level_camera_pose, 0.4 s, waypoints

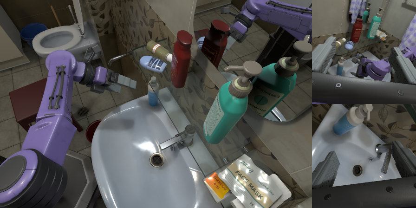R -105 546 418, 76 63 14, 64 -69 -34, 94. L -373 219 559, 93 7 -37, -36 -10 -93, 94. Camera 1635, 1 84 54, 100 -1 0
R474636355576563514564431466094 L407555390593507463464490407094

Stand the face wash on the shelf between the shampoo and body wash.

R478656365576564510538469413094
